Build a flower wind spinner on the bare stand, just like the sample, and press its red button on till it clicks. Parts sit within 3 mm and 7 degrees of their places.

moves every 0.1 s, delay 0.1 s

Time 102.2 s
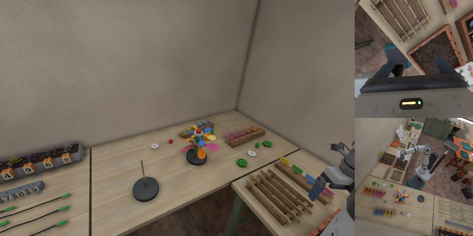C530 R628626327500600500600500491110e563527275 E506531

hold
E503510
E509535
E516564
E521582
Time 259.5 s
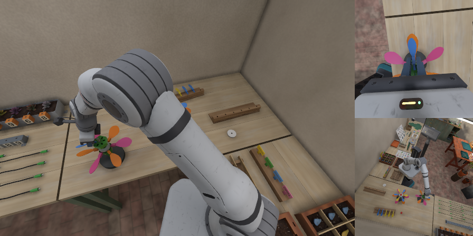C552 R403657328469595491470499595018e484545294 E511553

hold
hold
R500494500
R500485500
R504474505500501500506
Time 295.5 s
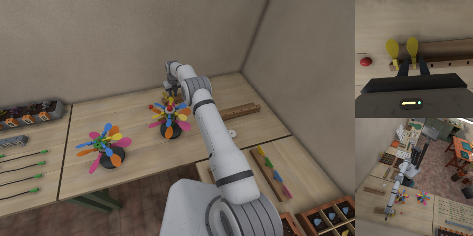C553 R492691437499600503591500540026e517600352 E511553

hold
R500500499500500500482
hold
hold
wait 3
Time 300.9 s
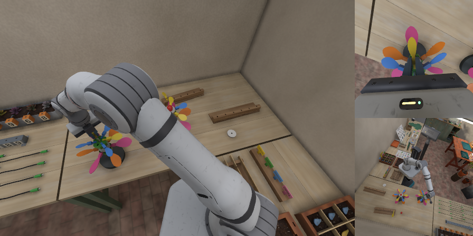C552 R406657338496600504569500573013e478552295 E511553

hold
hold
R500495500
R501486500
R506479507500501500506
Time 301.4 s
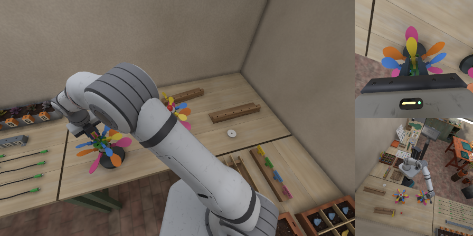C552 R406656338496600504569500573020e478551295 E511553

R516477519500502499500
R526483533499504499500
R534494543499505500500
R538504547500506500500
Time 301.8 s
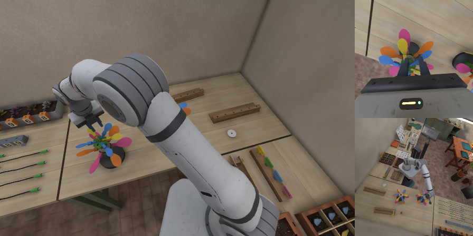C552 R412647346497600504571499570026e483548298 E511553

R539509547500506500500
R538512547500505500500
R538514547500505499500
R538514547500506499500
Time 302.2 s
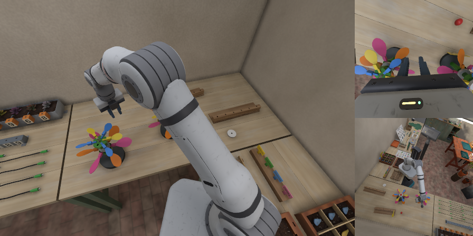C552 R428651366497600503576500564026e490549308 E511553

R538514547500506500500
R538514547500506500500
R538514547501505500500
R538514546501505500500
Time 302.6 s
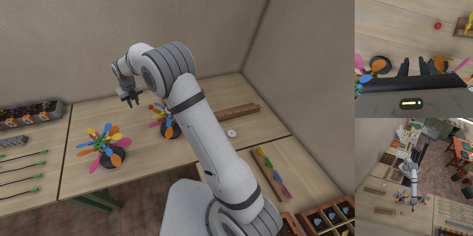C552 R445657387498600503582500557026e496555320 E511553

R538515546500506499500
R538516547500506499500
R537517547500506500500
R536519545500505500500
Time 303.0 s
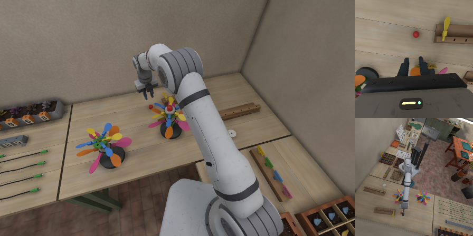C553 R461663408499600503586500550026e503565333 E511553

R535522543500505500500
R531525538501505500500
R524526530501504500500
R516524519
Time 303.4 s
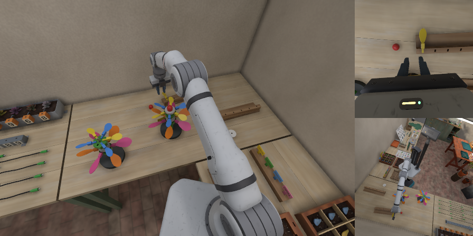C553 R476673426498600503590500543026e509581344 E511553

R507520509
R502513503
hold
R500500500
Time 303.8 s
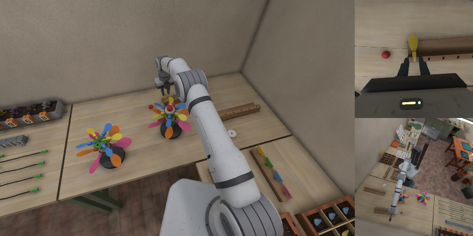C553 R480682432499600503591500542026e511591348 E511553

hold
hold
hold
R500510501500501500500
R500521501500502500500
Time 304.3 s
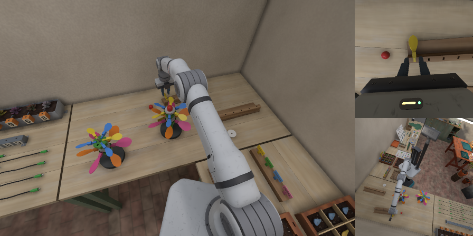C552 R480682432499600503591500542026e511591348 E511553

R500524501
R500519500
R500511499
hold
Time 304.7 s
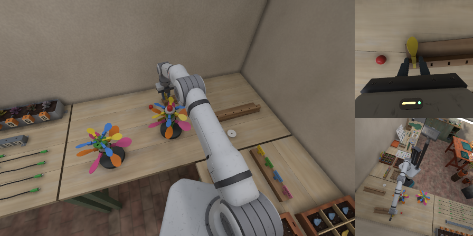C552 R480691432499600503591500540026e511597350 E511553

hold
R500501500500500500482
hold
hold
hold
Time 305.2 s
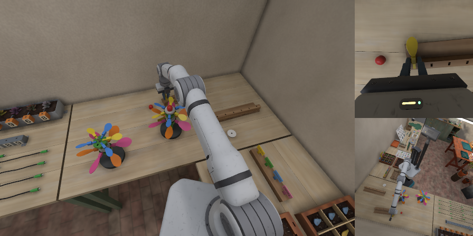C552 R480691432499600503592500540013e510598350 E511553

hold
hold
R500499500
R500493500500500500497
R499484499500499500500
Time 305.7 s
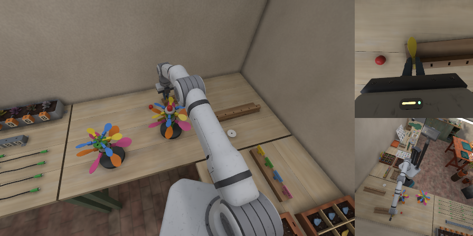C553 R480691432499600503591500540009e511597349 E511553

R496474494500496500500
R491468486500492500500
R483466474500484500500
R477466463500476500500
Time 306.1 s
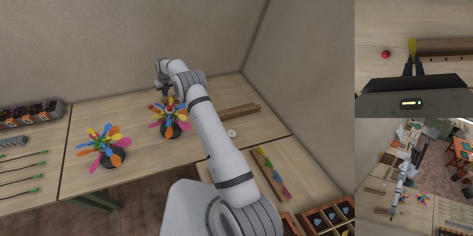C553 R478682429499600503589500546008e510588347 E511553

R472470456500472500500
R471474453500470500500
R470478452500469500500
R470479452500469500500
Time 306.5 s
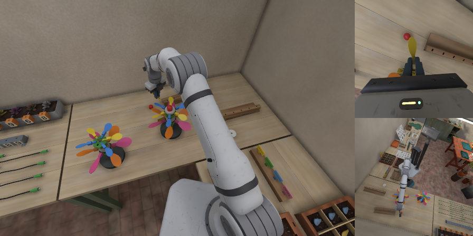C552 R467669412498600503564499577008e505568336 E511553

R470480452499469500500
R470481452499469500500
R469481452500469500500
R469481451500468501500
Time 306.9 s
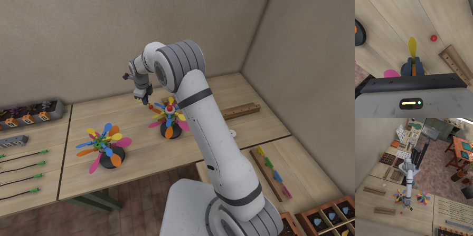C553 R454660391497600502522499598008e501555323 E511553

R469481451499468501500
R470481452499469500500
R469482452500469500500
R469482451500469500500
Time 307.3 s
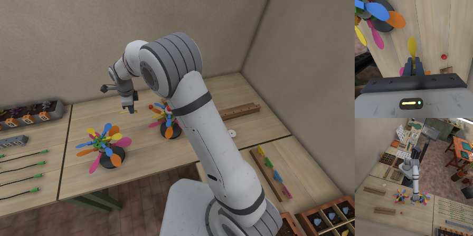C553 R441652369496600500475499597008e497546310 E511553

R469481452499469500500
R470482452499468500500
R469484452499468501500
R469487450499468501500
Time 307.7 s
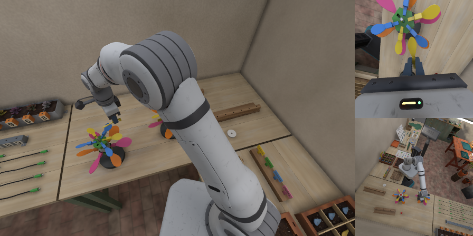C553 R428644348497600498433499574008e493541299 E511553

R469494451500468500500
R470502454500470500500
R477514464499477500500
R485523476499485500500
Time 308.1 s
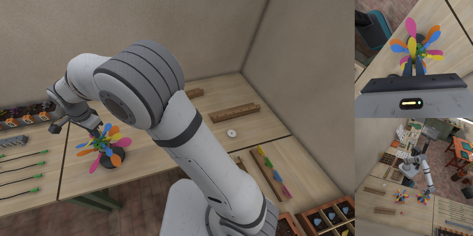C552 R415642327498600496406500535008e488540289 E511553

R493523489499492500500
R498517496
R500508499500500501500
hold
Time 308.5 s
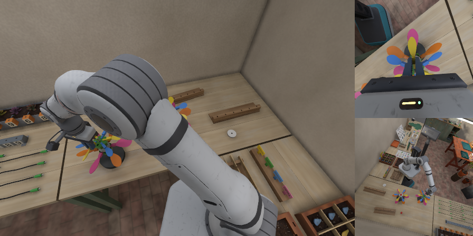C552 R411650320499600495402500521008e482544288 E511553

R500500501
hold
hold
hold
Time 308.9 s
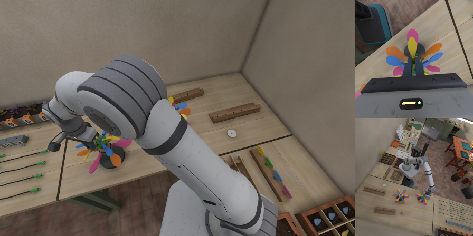C552 R411651320498600495402499521008e482544288 E511553

R501503503500501500500
R501505506500502500500
R500507505500502500500
R500507502
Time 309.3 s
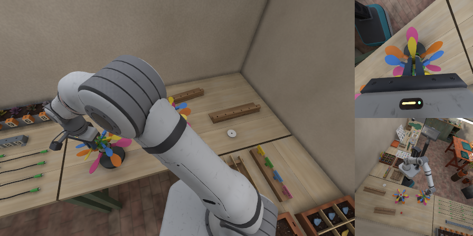C553 R411653322498600495403500523008e482544289 E511553

R500507500
R500509500
R500510500
R500511500
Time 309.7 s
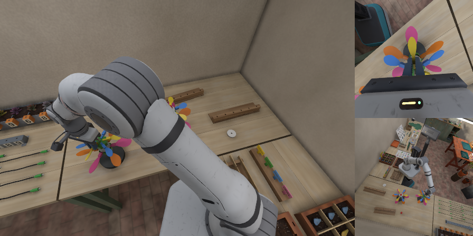C552 R410654322498600496403499523008e481545290 E511553

hold
R501508501
hold
hold
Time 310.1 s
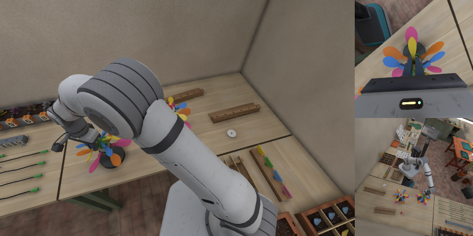C552 R411655322498600496403499523008e480546290 E511553

R501499501
R501493501
R500488501
R500487500
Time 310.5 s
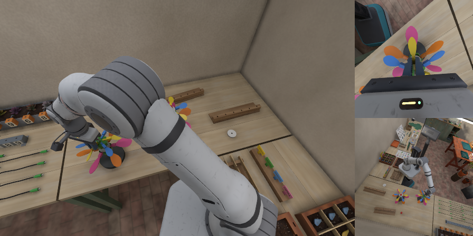C553 R411653322498600495403499523008e482544289 E511553

R500492500
hold
hold
hold
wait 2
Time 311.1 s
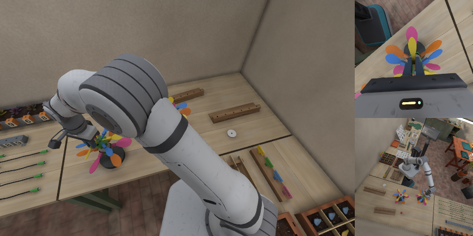C552 R411651322498600495403499523008e483544289 E511553

hold
R503497497495499501500
R506495495490499502500
R507500496490499503500
R505506497492499502500
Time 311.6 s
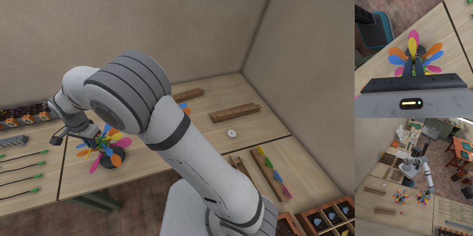C552 R413650321497599486403500522008e484543290 E511553

R502506498495500501500
hold
hold
hold
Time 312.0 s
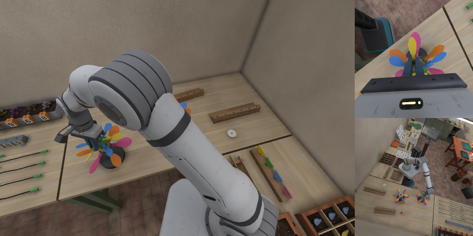C552 R414651320495598480402499522008e484544292 E511553

hold
R498502502
R495503503
R494503504
R495503503
